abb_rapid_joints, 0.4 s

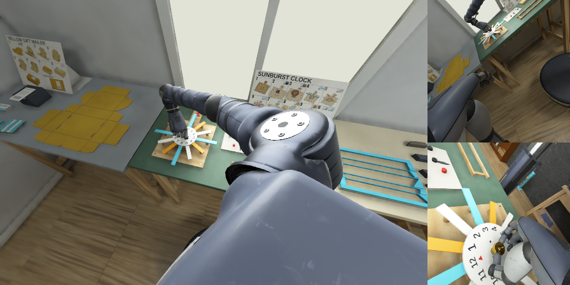R joints 53 31 -50 35 75 -108 -151, 510 -371 51, 0 0 -100, -86 51 0, 11, tips 18 29 106, 18 64 108, 6 45 64, -10 43 58, -22 41 52. L joints -46 56 51 122 103 -85 -63, 284 399 232, 0 0 -100, -35 94 0, 96, tips 15 29 113, 21 -122 113, 4 -123 115, -12 -123 111, -29 -118 91. Torso joints 788. Base. Head -54 55. Camera 93 -58 699, 34 -46 -82, -81 -59 0
T_ROB_R: MoveAbsJ [53.3,31.1,-49.9,35.5,74.7,-107.9,-151.2], vmax, fine, tool0;
T_ROB_R: g_MoveTo 11.0;
T_ROB_R: Set_thumb [18.0,28.6,106.2];
T_ROB_R: Set_index [17.7,64.3,107.6];
T_ROB_R: Set_middle [6.2,44.8,64.5];
T_ROB_R: Set_ring [-9.7,42.5,57.8];
T_ROB_R: Set_little [-21.7,41.1,52.3];
T_ROB_L: MoveAbsJ [-45.6,55.9,50.8,122.2,103.4,-85.3,-62.9], vmax, fine, tool0;
T_ROB_L: g_MoveTo 96.0;
T_ROB_L: Set_thumb [14.6,28.9,113.0];
T_ROB_L: Set_index [21.2,-121.9,113.5];
T_ROB_L: Set_middle [4.2,-122.7,114.8];
T_ROB_L: Set_ring [-12.3,-123.4,111.3];
T_ROB_L: Set_little [-28.8,-118.2,91.3];
Set_torso [788.3];
Set_base [0.0,0.0,0.0];
Set_head [-53.8,55.0];

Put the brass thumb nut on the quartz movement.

T_ROB_R: MoveAbsJ [53.6,30.6,-50.1,34.0,74.4,-107.6,-152.0], vmax, fine, tool0;
T_ROB_R: g_MoveTo 0.0;
T_ROB_R: Set_thumb [17.7,31.0,105.2];
T_ROB_R: Set_index [17.7,59.7,105.7];
T_ROB_R: Set_middle [6.2,44.9,64.4];
T_ROB_R: Set_ring [-9.8,42.7,57.7];
T_ROB_R: Set_little [-21.4,41.2,52.2];
T_ROB_L: Set_thumb [14.7,29.2,112.8];
T_ROB_L: Set_index [21.2,-122.4,112.9];
T_ROB_L: Set_middle [4.2,-123.1,114.4];
T_ROB_L: Set_ring [-12.4,-123.4,111.3];
T_ROB_L: Set_little [-29.2,-119.9,90.0];
Set_head [-53.7,54.9];
